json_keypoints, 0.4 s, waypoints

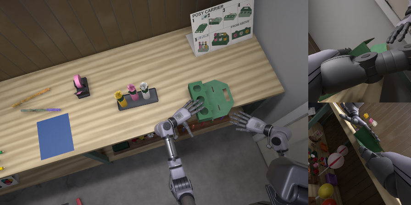R 484 -203 762, 40 20 -89, 50 77 40, 28, tips 56 104 74, 30 140 101, 5 153 102, -20 144 98, -44 119 89. L 609 70 789, 20 -61 -77, -29 71 -64, 96, tips 118 1 52, 31 -145 95, 5 -154 101, -20 -145 97, -45 -123 84. Base. Camera 244 283 2144, 35 -1 -94, -22 -97 -8
{"right": {"points": [435.9, -226.6, 869.1, 472.3, -220.9, 752.4, 496.1, -184.4, 771.3], "thumb": [56.0, 104.1, 74.0], "index": [29.9, 140.1, 101.0], "middle": [5.0, 153.0, 102.0], "ring": [-20.1, 144.5, 97.6], "little": [-43.6, 119.2, 89.1]}, "left": {"points": [584.7, 143.4, 881.7, 591.7, 111.6, 752.4, 625.8, 29.2, 826.5], "thumb": [118.4, 1.1, 52.4], "index": [30.6, -145.4, 94.5], "middle": [5.0, -154.2, 101.3], "ring": [-20.2, -145.3, 96.8], "little": [-44.5, -123.1, 83.8]}, "base": [0.0, 0.0, 0.000]}

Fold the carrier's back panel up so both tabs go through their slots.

{"right": {"points": [508.9, -252.3, 870.0, 547.6, -244.1, 754.2, 567.0, -205.0, 773.3], "thumb": [55.8, 104.2, 74.0], "index": [29.9, 143.0, 97.1], "middle": [5.0, 153.2, 101.9], "ring": [-20.2, 144.6, 97.5], "little": [-44.5, 121.6, 85.7]}, "left": {"points": [581.5, 144.3, 874.1, 587.3, 114.9, 744.2, 621.8, 31.0, 816.6], "thumb": [118.6, 1.8, 52.7], "index": [30.5, -144.2, 95.9], "middle": [3.0, -152.6, 102.9], "ring": [-19.7, -145.0, 97.2], "little": [-44.1, -123.2, 83.8]}, "base": [0.1, 0.2, 0.000]}
